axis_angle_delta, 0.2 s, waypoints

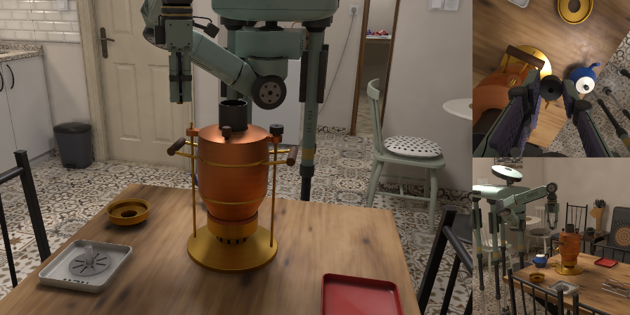R 685 -109 336, 1 0 -100, -89 -45 -1, 26. Base. Camera 1523 216 522, -91 -22 -35, -23 97 1

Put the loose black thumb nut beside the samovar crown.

position: -2.6 -2.2 0.1; rotation: 0.00 0.02 -1.00 24.7; gripper: 1.8
base: 0.0 0.0 0.0
